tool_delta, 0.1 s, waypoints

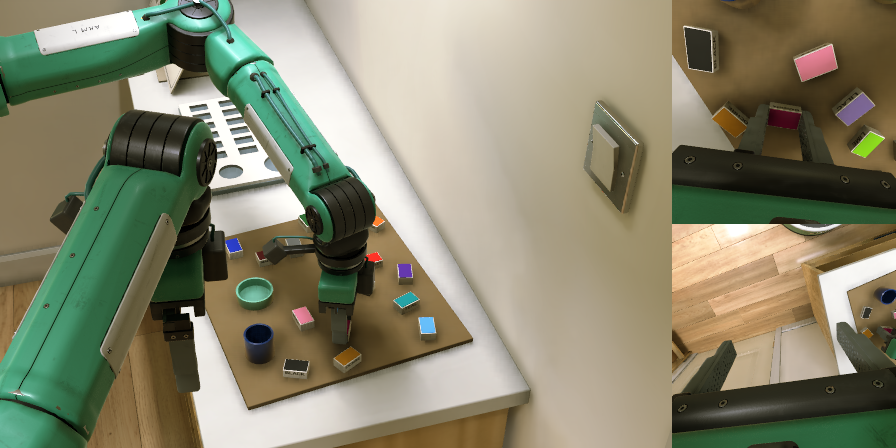R -150 647 650, 0 100 0, -13 0 99, 110. L 0 947 967, 0 100 0, 14 0 99, 33. Camera 974, -1 62 79, 100 1 0

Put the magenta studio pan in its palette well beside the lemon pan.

R500500500500500500500 L508516465499500500492
